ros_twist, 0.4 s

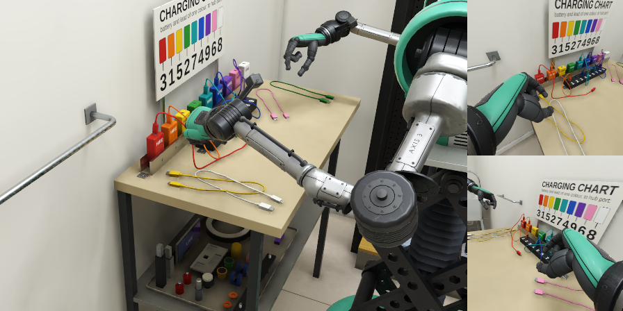R 455 -299 162, 6 63 -78, 78 45 42, 14, tips 15 26 125, 15 67 125, 7 44 74, -9 40 66, -22 39 59. L 476 196 166, 0 -61 -79, -97 19 -15, 12, tips 15 -28 125, 15 -66 125, 7 -43 74, -10 -41 66, -21 -39 60. Base. Camera 17 1188 744, 33 -80 -50, -91 -40 4

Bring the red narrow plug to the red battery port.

right_twist: {linear: {x: 0.014, y: 0.026, z: 0.002}, angular: {x: 0.00, y: 0.01, z: -0.03}}
right_gripper: {position: 0.014}
right_thumb: {thumb_x: 0.000, thumb_y: 0.000, thumb_z: 0.000}
right_index: {index_x: 0.000, index_y: 0.000, index_z: 0.000}
right_middle: {middle_x: 0.000, middle_y: 0.000, middle_z: 0.000}
right_ring: {ring_x: 0.000, ring_y: 0.000, ring_z: 0.000}
right_little: {little_x: 0.000, little_y: 0.000, little_z: 0.000}
left_twist: {linear: {x: -0.003, y: 0.020, z: -0.002}, angular: {x: 0.00, y: -0.07, z: -0.04}}
left_gripper: {position: 0.014}
left_thumb: {thumb_x: 0.000, thumb_y: 0.003, thumb_z: 0.000}
left_index: {index_x: 0.000, index_y: -0.003, index_z: 0.003}
left_middle: {middle_x: 0.000, middle_y: 0.000, middle_z: 0.000}
left_ring: {ring_x: 0.000, ring_y: 0.000, ring_z: 0.000}
left_little: {little_x: 0.000, little_y: 0.000, little_z: 0.000}
cmd_vel: {linear: {x: 0.000, y: 0.000}, angular: {z: 0.000}}
